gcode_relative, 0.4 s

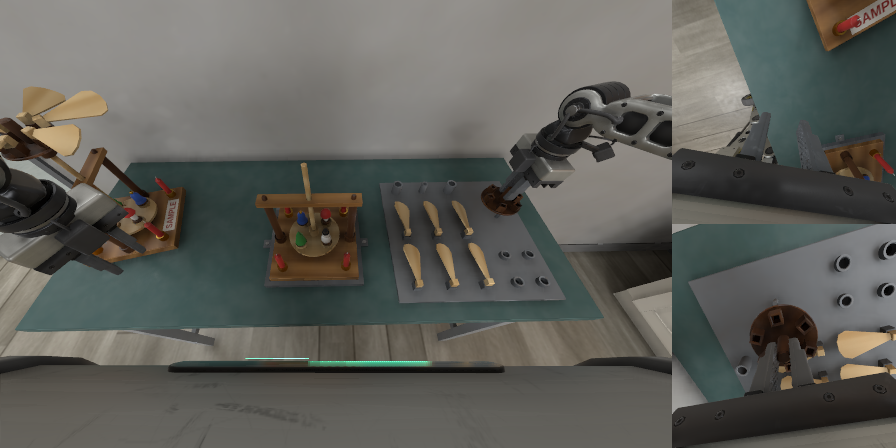R 469 -413 925, 0 0 -100, -100 0 0, 15. L 270 360 982, 0 0 -100, 89 -46 0, 34. Base. Head 0 57. Camera 110 0 1332, 55 0 -84, 0 -100 0

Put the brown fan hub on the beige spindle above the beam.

T1 G91 G1 X-13.8 Y83.9 Z42.6 A0.0 B0.0 C0.0 S0.0
